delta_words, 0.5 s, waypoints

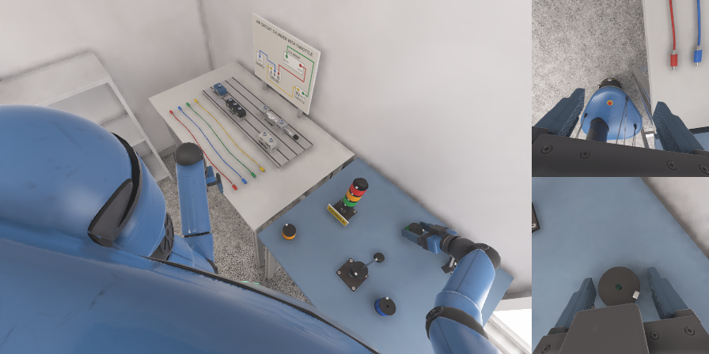R 555 837 308, -24 73 64, 94 1 35, 74. L -214 735 409, 0 100 3, 95 -1 31, 94. Base. Camera 866, 0 84 54, 100 0 0

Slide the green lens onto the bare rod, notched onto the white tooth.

R left 1 down 2 away 1 tipaway 0 close 50 L right 0 B500500500
